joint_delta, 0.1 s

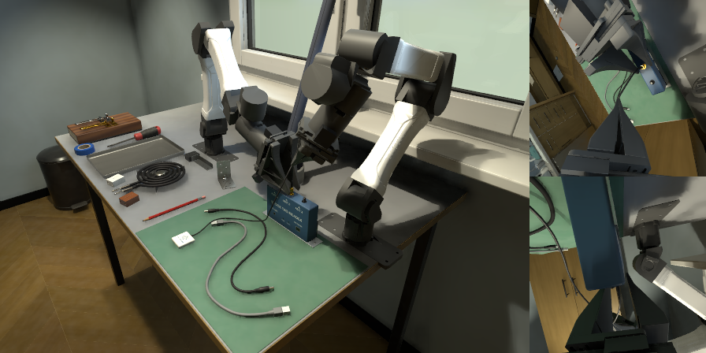R joints 74 8 126 -22 75 -6, 151 171 106, -1 93 -37, -100 -1 0, 28. L joints 1 -44 119 81 69 47, 181 209 199, 37 -35 -86, -57 64 -51, 0. Camera 623 645 513, -56 -67 -49, -77 64 -1

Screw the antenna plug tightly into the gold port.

R439540434577297390500
